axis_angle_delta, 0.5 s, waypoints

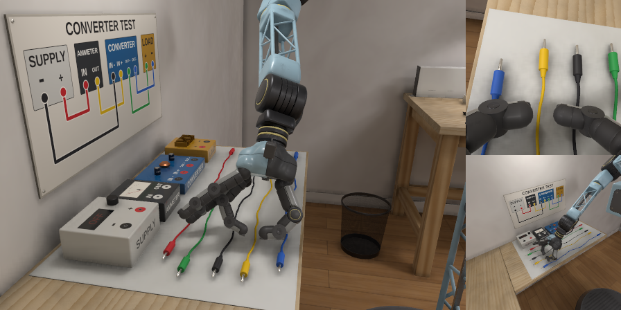R 452 338 29, 6 62 -78, 99 6 12, 19, tips 0 -23 157, 30 124 157, 0 20 160, -30 124 157. Camera 333 932 408, 24 -91 -35, -97 -26 0

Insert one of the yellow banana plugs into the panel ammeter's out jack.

position: -0.1 0.0 -1.2; gripper: 1.9; thumb: 0.0 0.0 0.0; index: 0.0 0.1 0.1; middle: 0.0 0.0 0.0; ring: 0.0 0.1 0.1
